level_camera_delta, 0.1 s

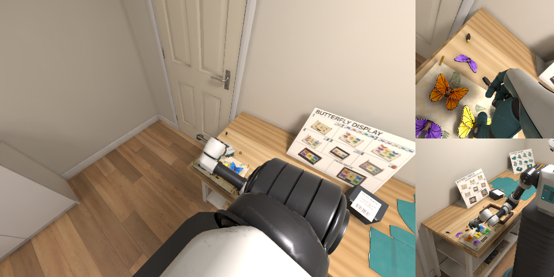R 78 666 450, -3 100 0, 64 2 76, 16, tips 17 25 106, 17 68 108, 6 43 75, -10 40 66, -21 39 59. Base. Head -46 49. Camera 739, 0 75 66, 100 0 0

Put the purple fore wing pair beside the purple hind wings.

R510490553501497497501t500500500i500500500m500500500r500500500l500500500 B500500500
